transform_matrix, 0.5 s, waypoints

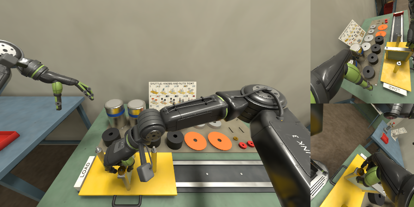R 276 118 226, 0 1 -100, -12 99 1, 19, tips 15 23 125, 15 71 126, 6 43 74, -10 41 65, -22 39 59. L 475 336 373, -19 -15 -97, -64 77 0, 96, tips 15 12 123, 21 -106 124, 4 -106 125, -13 -107 122, -28 -104 102. Base. Head 0 34. Camera 111 3 617, 82 0 -57, 0 -100 0
right matrix: -0.993 -0.115 0.002 0.276 -0.115 0.993 0.010 0.118 -0.003 0.010 -1.000 0.226; gripper: 0.019; thumb: 0.015 0.023 0.125; index: 0.015 0.071 0.126; middle: 0.006 0.043 0.074; ring: -0.010 0.041 0.065; little: -0.022 0.039 0.059
left matrix: -0.745 -0.641 -0.187 0.475 -0.623 0.768 -0.151 0.336 0.240 0.004 -0.971 0.373; gripper: 0.096; thumb: 0.015 0.012 0.123; index: 0.021 -0.106 0.124; middle: 0.004 -0.106 0.125; ring: -0.013 -0.107 0.122; little: -0.028 -0.104 0.102
base: 0.000 0.000 0.000
head: 0.001 0.600

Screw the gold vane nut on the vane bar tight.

right matrix: -0.991 -0.135 0.003 0.277 -0.134 0.991 0.008 0.118 -0.004 0.007 -1.000 0.226; gripper: 0.000; thumb: 0.015 0.036 0.125; index: 0.016 0.057 0.126; little: -0.021 0.040 0.059
left matrix: -0.745 -0.641 -0.186 0.475 -0.623 0.768 -0.150 0.336 0.239 0.004 -0.971 0.373
head: 0.003 0.600
